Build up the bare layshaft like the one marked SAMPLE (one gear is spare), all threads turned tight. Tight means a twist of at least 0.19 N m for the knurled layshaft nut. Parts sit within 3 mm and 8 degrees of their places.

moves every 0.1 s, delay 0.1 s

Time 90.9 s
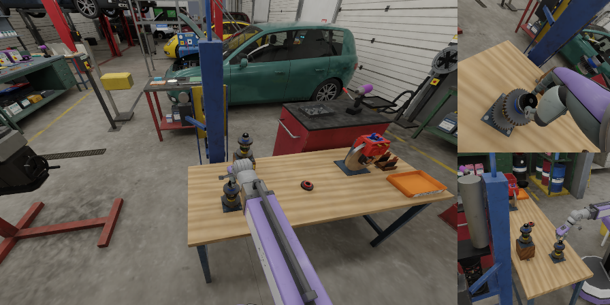C539 R504671395500600499487501599010t514527621i515569623m507533579r492529571l484530562e519621344

R500499499501562499500t504515496i503482496m500499496r500499496l500501498
R500499500500562499500m500499496r500499496
R500499500500562499500
R500499500500561499500m500500497r500500497l500501499
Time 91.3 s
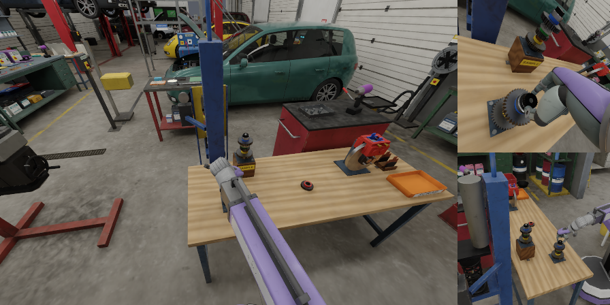C539 R505671395499600500564501576009t514527621i515569623m507532574r492528567l483530559e500621348

R500499499499558499500t502508498i501491498m500500499r500500499l500500499
R500499500499553499500t500500499i499500500m500500501r500500501l500500501
R500499500499529499500t500499500i500501500m500500502
R500499500499493499500
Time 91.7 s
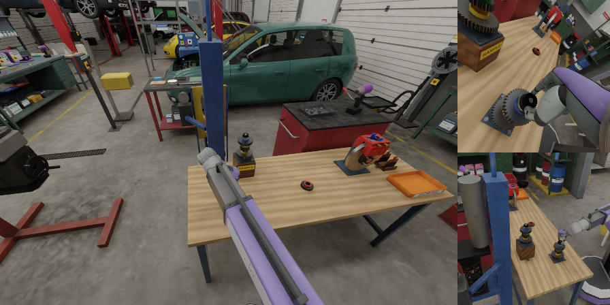C539 R505671395500600501600500510010t514526621i515570623m507532572r492528566l483531558e489621366

R501499498499462500500t500499500i501500500
R501499498499447500500t500499500
R501498499500441500500t500497500i500502500
R501498499500439500500
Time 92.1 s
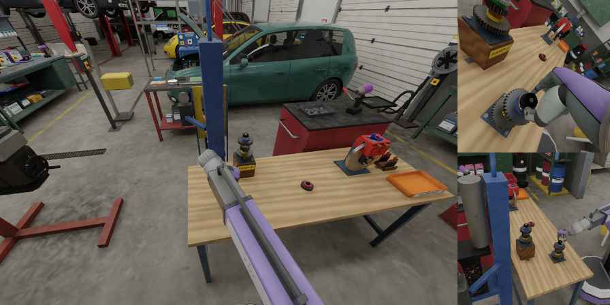C539 R504671395500600500591500541012t514525621i516572623m507532573r492528567l483531559e492621358

R501499499501438501500m500500501
R501499499501438501500t501498500m500502507r500500503l500500502
R501499500501438501500t501498501m500503509l500501509
R501498500501439501500i499501500m500501503r499503506
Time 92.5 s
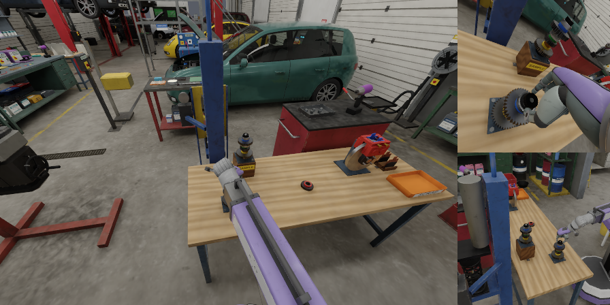C539 R504671395500600499542501591016t514522621i516574623m507532574r492528567l483531559e508621345

R502498500501439501500m499503505r499501504l500500505
R502498500501439501500m499501503r499501503l500500504
R502498501501438502500t501504500i500497500m499502506r499502504l500501505
R501498501500438502500t501506500i500495500m500501504
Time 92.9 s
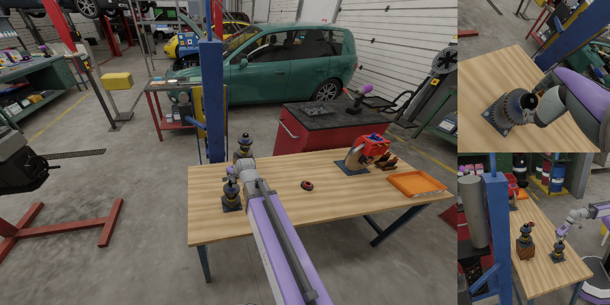C539 R504671395502600499453501588020t514520622i515575623m506535583r492530575l482531567e525621348

R501498501500441502500i500495500r500501502
R501499500500447501500t500501500i500495500l500501501
R501499500499471501500t500499500i501494500
R501499500499506501500t499502499i500497500
